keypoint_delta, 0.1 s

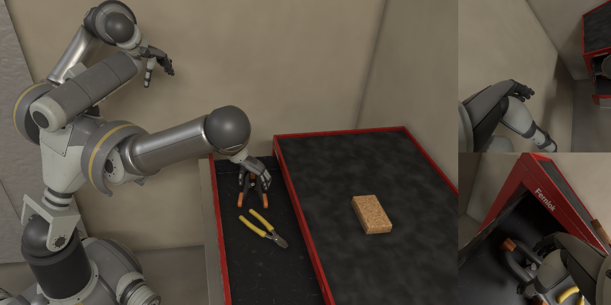R 74 839 907, -4 99 -10, 100 3 -6, 62, tips 12 2 104, 18 76 106, 3 77 105, -10 77 102, -24 78 91. L -209 526 1028, 0 100 0, -63 0 -78, 81, tips 13 10 103, 18 -89 104, 3 -90 105, -11 -90 102, -24 -88 86. Camera 1715, 0 62 79, 100 0 0

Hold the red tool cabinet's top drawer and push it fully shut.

R500484500505500500496500500t500500500i500500500m500500500r500500500l500500500 L500500500
